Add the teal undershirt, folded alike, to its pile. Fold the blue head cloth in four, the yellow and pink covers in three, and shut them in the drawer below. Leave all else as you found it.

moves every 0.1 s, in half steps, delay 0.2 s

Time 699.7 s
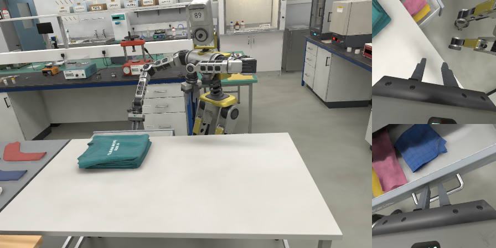C525 R394711672483583446405500530020e421621755 L497641613489598514582501557039e573588586

R496500438
R494500436
R494500436
R496500438
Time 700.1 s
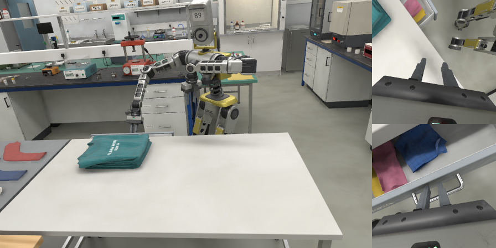C525 R393711662483583446405500530020e421623746 L497641613489598514582501557039e573588586

R496500438
R496500438
R496500438
R495500442
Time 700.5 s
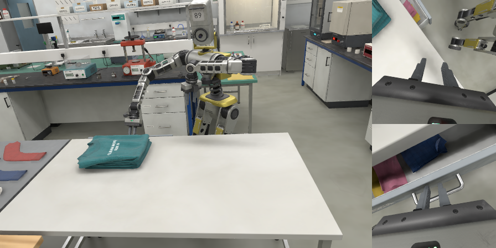C525 R392711651483583446404500530020e423626737 L497641613489598514582501557039e573588586

R496500448
R498500459
R498500467
hold
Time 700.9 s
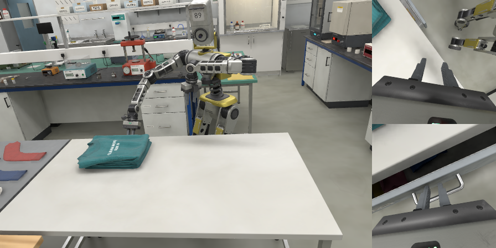C525 R391711642484583446404500529020e426629728 L497641613489598514582501557039e573588586

R499500484
hold
hold
hold
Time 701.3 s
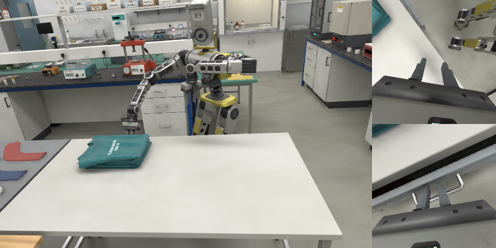C525 R391711639484583446404500529020e427630725 L497641613489598514582501557039e573588586

R501500486
R500498482
R498498477
R499500475
R499500475
R498500477
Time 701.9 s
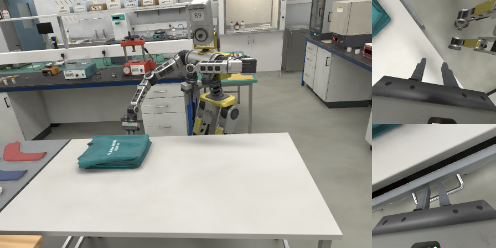C525 R390711638484583446404500529020e428631723 L497641613489598514582501557039e573588586

R498500477
R498500477
R500500478
R500500480
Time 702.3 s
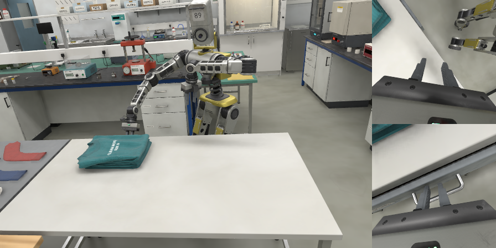C525 R390711635484583446404500529020e429631721 L497641613489598514582501557039e573588586

R500500480
R500500480
R500500480
R500500480
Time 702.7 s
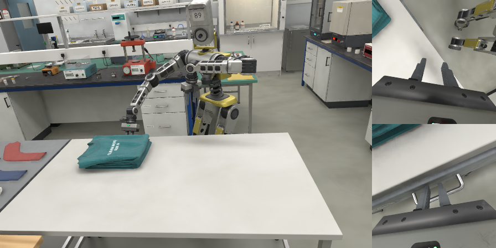C525 R390711634484583446404500529020e431632718 L497641613489598514582501557039e573588586

R500500482
R500500482
R500500482
R500498482
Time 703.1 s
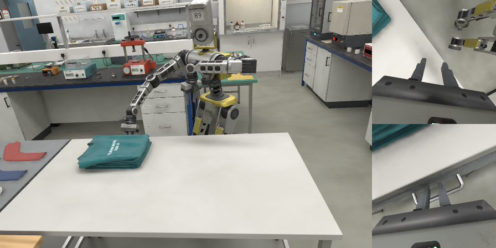C525 R390711632484583446404500529021e432633716 L497641613489598514582501557039e573588586

hold
R499500484
R500500482
R500500480
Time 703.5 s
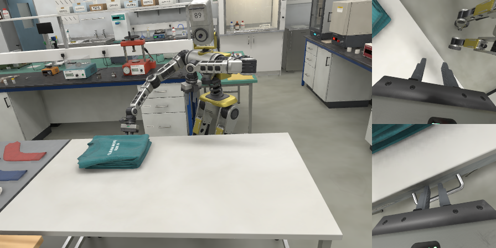C525 R390711631484583446404500529020e433633715 L497641613489598514582501557039e573588586

R498500477
R498502498500500500500
R500500498498502500500
hold
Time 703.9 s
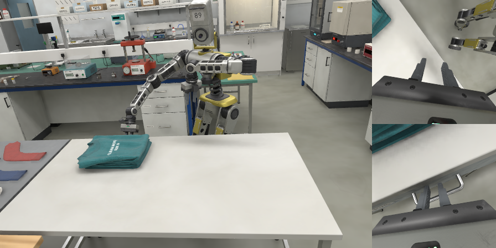C525 R390711631484583447404500529021e434633714 L497641613489598514582501557039e573588586

hold
hold
R498500498 L498500500
R501500496496500501505 L500500500500500500506
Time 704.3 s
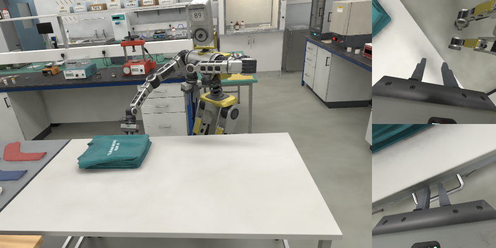C525 R390711631484583447404500529020e433633715 L497641613489598514582501557039e573588586

R503490505496502501500 L502500502
R507480518496502501513 L503500505500500500510
R509468538498502502500 L505500507
R516460552498502500509 L506500509500500500508
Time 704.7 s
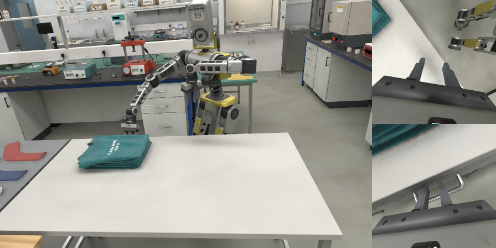C525 R390709631483582445404500529035e432632717 L497641613489598514582501557055e573588586

R522450555498502500500 L506500511
R524448554498502500508 L506500509500502498506
R525446550498502500500 L506500509
R526446546500502500509e484456560 L507500507500500500507
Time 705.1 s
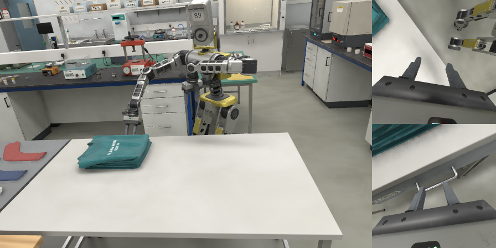C525 R395699643481581444405500531052e421620736 L499641615490598514583500556069e573588586

R528444544500504498500 L505500507
R528442542500504498509 L505500507500500500507
R529442540 L505500507
R531442541500502500508 L505500505500500500506
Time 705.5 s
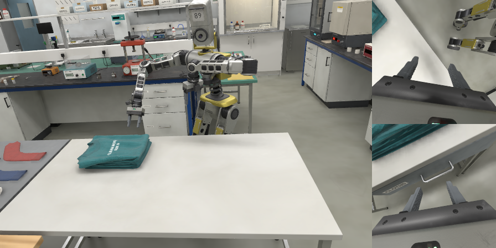C525 R400687653480580444406500534070e419612749 L500641617490598514583500556083e574588586

R533442539 L507500505
R533442539500504500508 L507500507500500500505
R533444539 L507500507
R533446539500504498508e508470542 L507500507500500500506
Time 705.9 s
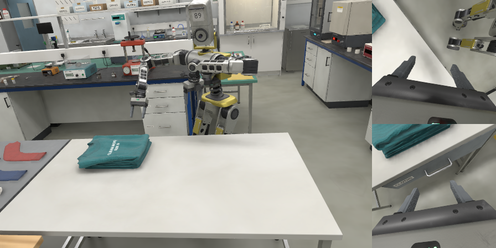C525 R407674662479580444406500535086e420607761 L501641618490598514583500556094e575589586

R536446537502506498500 L508500510
R537446538502506500508 L508500512500500500505
R539448538500506500500 L508500512
R539448538500506500506 L508500512500500500504
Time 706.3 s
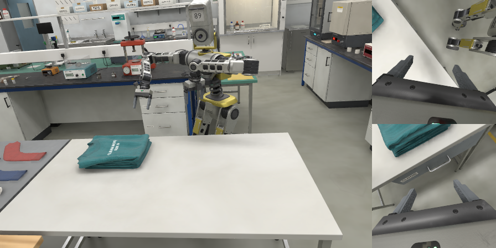C525 R414663669477581446408500539102e421602768 L503641620490598514583500556105e575589586

R536452534500504500500 L508500510
R533458529500504500500 L508500510
R528470522 L507500507
R520478514500502500500 L505500505
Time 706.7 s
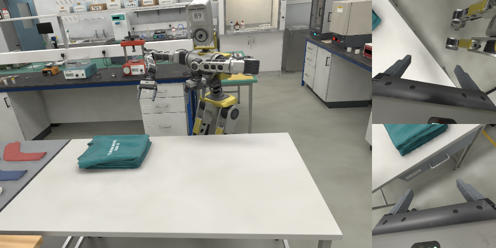C525 R423652678475580446410500543108e425598778 L505641623490598514583500556109e576589586

R511488508
hold
hold
hold
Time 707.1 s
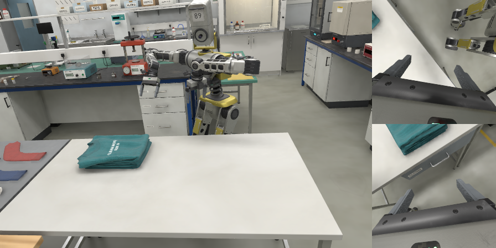C525 R426648680474580447410500544108e426598780 L505641623490598514583500556109e577589586

hold
hold
hold
hold
